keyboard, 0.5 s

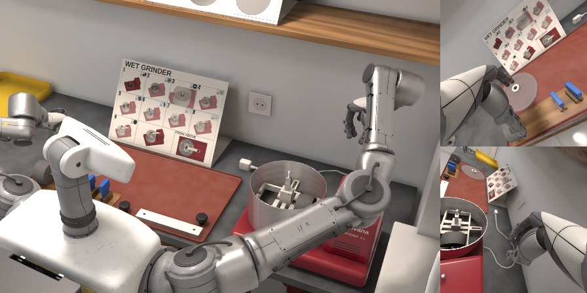R 383 878 1251, 0 100 0, -51 0 86, 20, tips 16 33 134, 26 69 135, 7 69 135, -11 43 72. L -480 1022 1394, 0 100 3, -40 3 -92, 104, tips 9 10 133, 25 -112 135, 7 -113 135, -11 -44 71. Base. Camera 1197, 0 59 81, 100 -1 0

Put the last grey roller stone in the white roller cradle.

L> a80 f44 w23 l1 x1
